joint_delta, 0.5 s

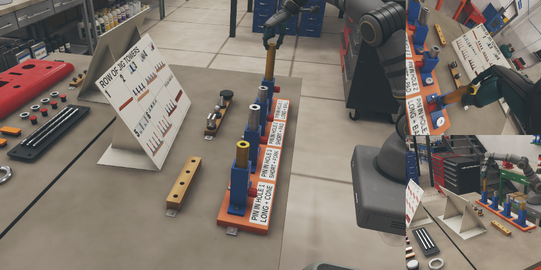R joints 14 28 -45 66 58 89 -84, 473 -235 1133, 2 1 -100, 86 50 2, 13, tips 15 22 105, 15 56 105, 6 38 52. Torso joints 532. Base. Camera 377 917 1521, 23 -81 -54, -96 -27 0

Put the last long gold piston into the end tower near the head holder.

R485489500538493476485487t501521493i501479493m500500500
